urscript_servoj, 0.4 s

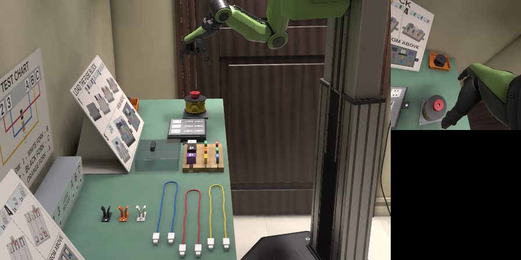R joints -12 31 139 -103 57, 363 -306 1013, 0 0 -100, 72 -69 0, 72, tips 15 -12 123, 15 106 123, 6 44 74, -10 41 66. Torso joints 835. Base. Camera 768 1626 1527, -19 -91 -37, -98 21 -2
servoj([-0.2029, 0.5412, 2.4261, -1.8023, 0.9899])
rq_move(64)
set_thumb([0.015, -0.012, 0.123])
set_index([0.015, 0.106, 0.123])
set_middle([0.006, 0.044, 0.074])
set_ring([-0.010, 0.041, 0.066])
set_torso([0.835])
set_base([0.000, 0.000, 0.0000])

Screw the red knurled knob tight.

halt
